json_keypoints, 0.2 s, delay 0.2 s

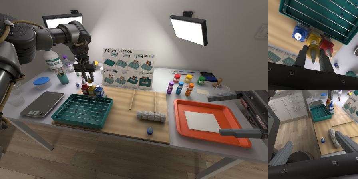R 355 -220 301, 13 90 -42, 99 -13 3, 110. L 652 353 171, 0 1 -100, -16 99 1, 30. Camera 134 8 561, 76 8 -65, 11 -99 0
{"right": {"points": [339.0, -327.7, 351.3, 290.5, -211.6, 298.6, 419.3, -228.5, 303.0]}, "left": {"points": [651.0, 351.4, 291.4, 647.5, 377.2, 171.6, 655.6, 328.1, 171.1]}}

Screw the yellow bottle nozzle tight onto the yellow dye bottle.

{"right": {"points": [338.9, -327.1, 351.5, 290.4, -211.0, 298.7, 419.2, -227.9, 303.2]}, "left": {"points": [646.3, 350.5, 265.7, 644.0, 368.8, 145.8, 649.7, 334.0, 145.6]}}
